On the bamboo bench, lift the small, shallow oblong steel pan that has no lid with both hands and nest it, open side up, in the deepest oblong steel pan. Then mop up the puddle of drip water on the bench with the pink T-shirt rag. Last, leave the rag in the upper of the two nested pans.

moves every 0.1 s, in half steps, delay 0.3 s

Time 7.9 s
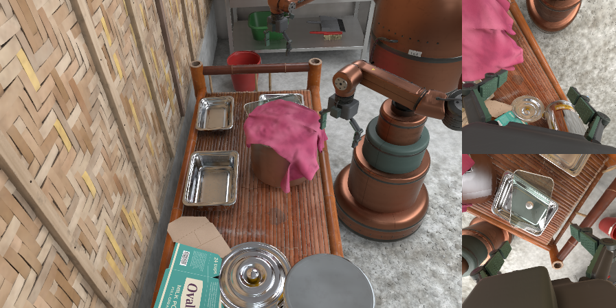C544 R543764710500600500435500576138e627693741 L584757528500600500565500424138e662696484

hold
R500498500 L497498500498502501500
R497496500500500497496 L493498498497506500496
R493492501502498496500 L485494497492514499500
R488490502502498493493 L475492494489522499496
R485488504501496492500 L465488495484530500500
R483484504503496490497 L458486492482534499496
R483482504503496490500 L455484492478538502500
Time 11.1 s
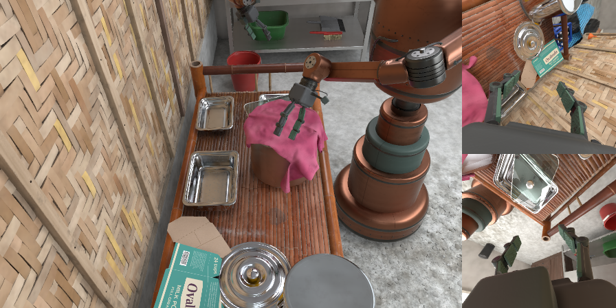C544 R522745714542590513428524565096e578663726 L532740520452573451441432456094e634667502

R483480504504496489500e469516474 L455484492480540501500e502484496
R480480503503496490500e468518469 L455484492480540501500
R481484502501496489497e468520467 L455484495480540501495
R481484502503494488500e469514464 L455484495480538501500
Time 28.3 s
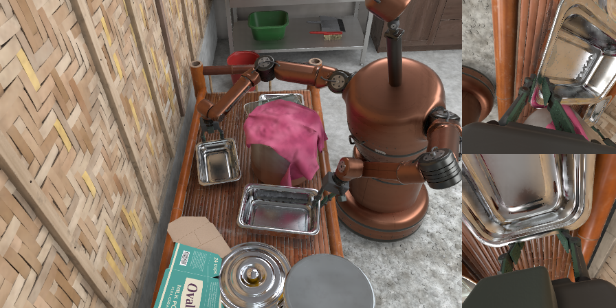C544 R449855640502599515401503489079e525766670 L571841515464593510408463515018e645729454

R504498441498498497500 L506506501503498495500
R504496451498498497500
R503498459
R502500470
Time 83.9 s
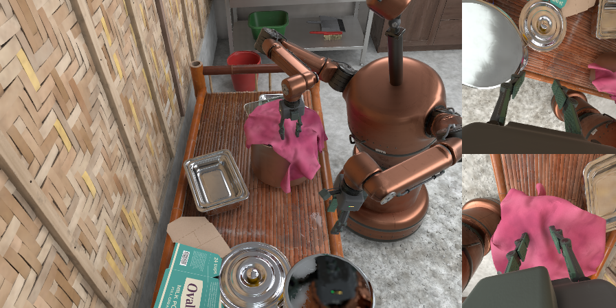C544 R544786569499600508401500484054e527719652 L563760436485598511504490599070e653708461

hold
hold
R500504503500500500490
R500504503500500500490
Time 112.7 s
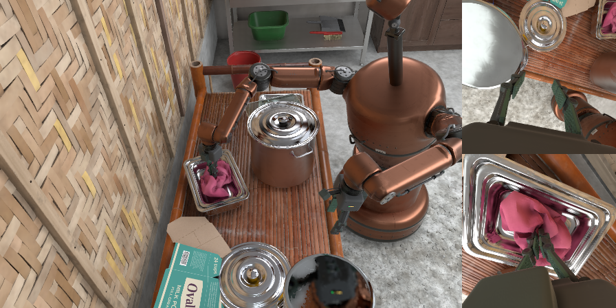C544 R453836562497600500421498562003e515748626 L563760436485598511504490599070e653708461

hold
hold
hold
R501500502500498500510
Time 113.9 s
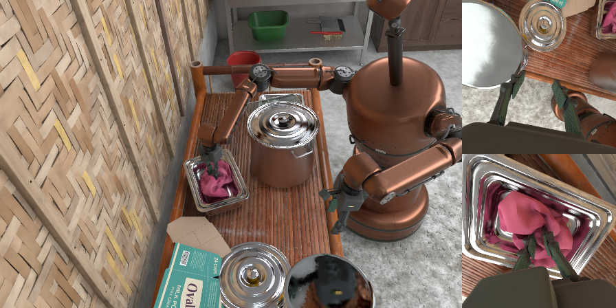C544 R453837562497600500421497561020e515749626 L563760436485598511504490599070e653708461

hold
R500498500500500500514
R500494500
R500488500500500500517
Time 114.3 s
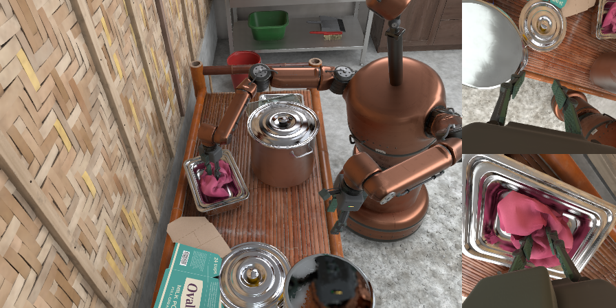C544 R453837563497600500421498561036e515749626 L563760436485598511504490599070e653708461

R501470502
R501450502500500500503e504474505
R500430500e505466503
R501418502500500500503e505462503
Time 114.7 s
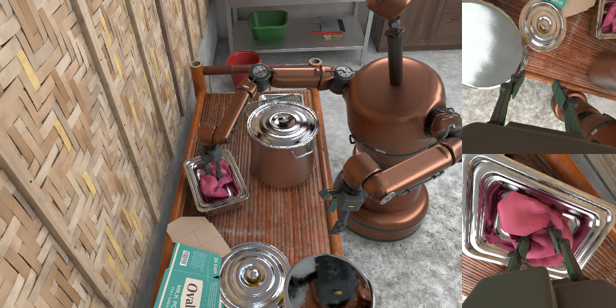C544 R453836563497600500421498561055e515749626 L563760436485598511504490599070e653708461

R503412508
R507410518
R512404531
R515400544500500500506
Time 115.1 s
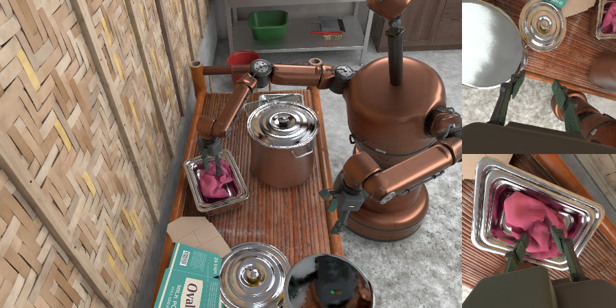C544 R453825563497600500421497561061e515743628 L563760436485598511504490599070e653708461

R518398552
R520398553502500499505e517458550
R520404551e522460544
R518412545
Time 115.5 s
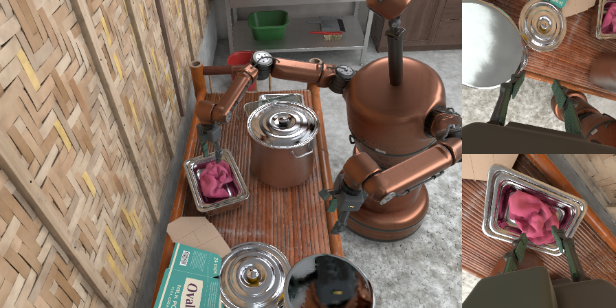C544 R455807568496600500421497561065e517736635 L563760436485598511504490599070e653708461

R512438534
R506462521
R503482510
R501492504500500500500
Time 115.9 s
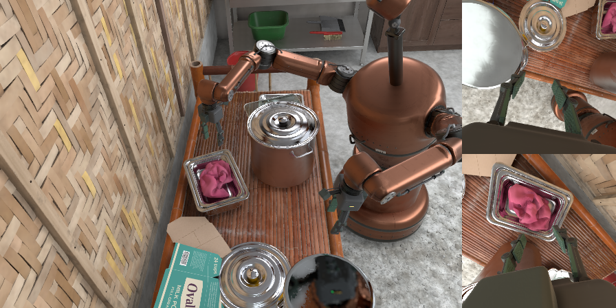C544 R458789577496600500421497561070e521729644 L563760436485598511504490599070e653708461

hold
hold
hold
hold
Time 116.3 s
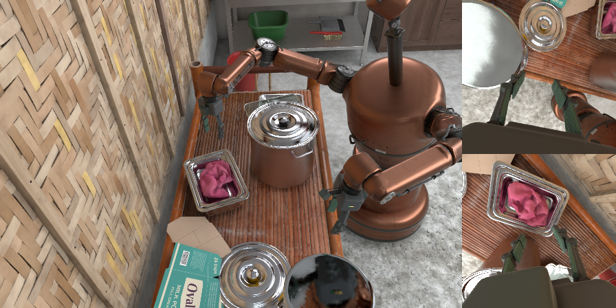C544 R459784580497600500421497561070e522728646 L563760436485598511504490599070e653708461

hold
hold
hold
hold
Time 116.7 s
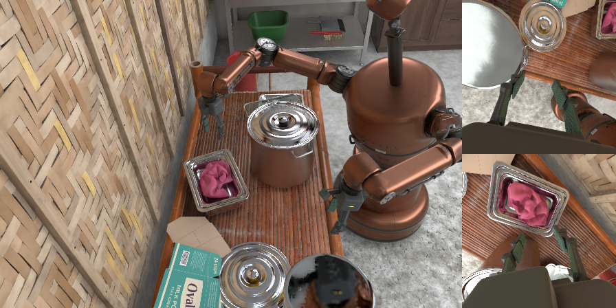C544 R459784580497600500421497561070e522728646 L563760436485598511504490599070e653708461

hold
hold
hold
hold
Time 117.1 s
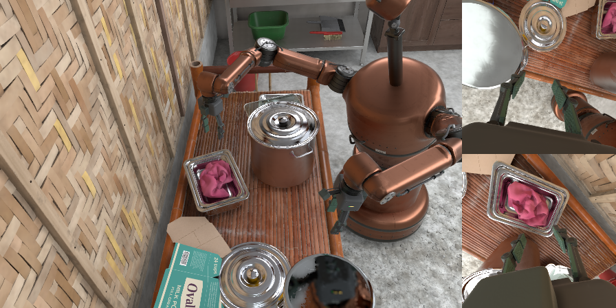C544 R459784580497600500421497561070e522728646 L563760436485598511504490599070e653708461

hold
hold
hold
hold
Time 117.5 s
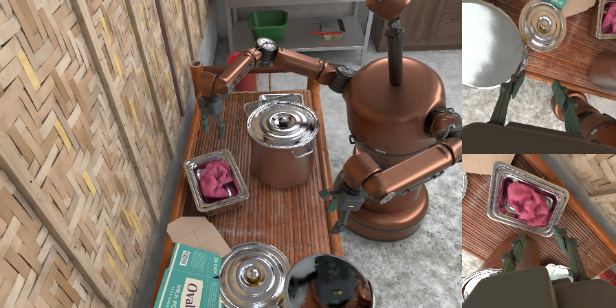C544 R459784580497600500421497561070e522728646 L563760436485598511504490599070e653708461

hold
hold
hold
hold
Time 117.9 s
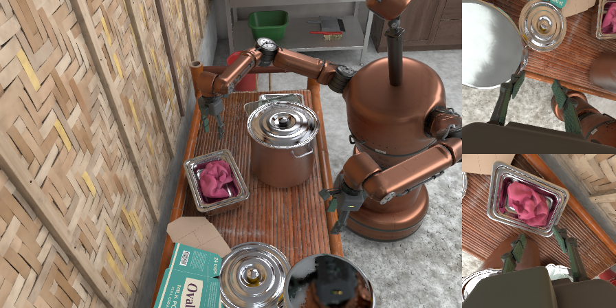C544 R459784580497600500421497561070e522728646 L563760436485598511504490599070e653708461

done
